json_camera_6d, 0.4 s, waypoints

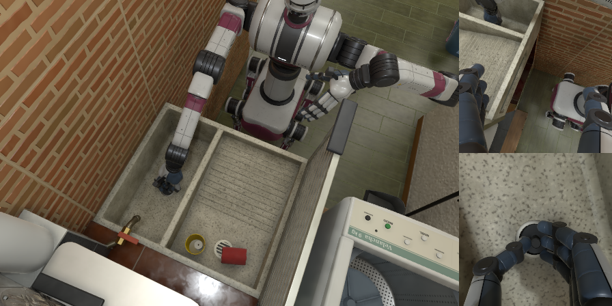R -253 139 1268, -30 59 75, -80 -59 15, 11, tips 0 -15 145, 23 12 146, 0 14 147, -23 12 146. L 260 -188 1011, -71 17 69, 14 -92 37, 126, tips 0 76 145, 23 -74 147, 0 -74 147, -23 -74 147. Camera 1253, 5 -40 -92
{"right": {"position": [-0.253, 0.139, 1.268], "rotation": [-0.527, 0.556, -0.643, -0.797, -0.587, 0.145], "gripper": 0.011, "thumb": [0.000, -0.015, 0.145], "index": [0.023, 0.012, 0.146], "middle": [0.000, 0.014, 0.147], "ring": [-0.023, 0.012, 0.146]}, "left": {"position": [0.260, -0.188, 1.011], "rotation": [-0.691, -0.357, -0.628, 0.139, -0.919, 0.369], "gripper": 0.126, "thumb": [0.000, 0.076, 0.145], "index": [0.023, -0.074, 0.147], "middle": [0.000, -0.074, 0.147], "ring": [-0.023, -0.074, 0.147]}}

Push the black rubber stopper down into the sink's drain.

{"right": {"position": [-0.253, 0.140, 1.270], "rotation": [-0.533, 0.552, -0.641, -0.792, -0.592, 0.149], "gripper": 0.027, "thumb": [0.000, -0.023, 0.145], "index": [0.023, 0.021, 0.146], "middle": [0.000, 0.022, 0.147], "ring": [-0.023, 0.024, 0.147]}, "left": {"position": [0.259, -0.186, 1.011], "rotation": [-0.693, -0.354, -0.629, 0.140, -0.921, 0.364], "gripper": 0.126, "thumb": [0.000, 0.076, 0.145], "index": [0.023, -0.074, 0.147], "middle": [0.000, -0.074, 0.147], "ring": [-0.023, -0.074, 0.147]}}
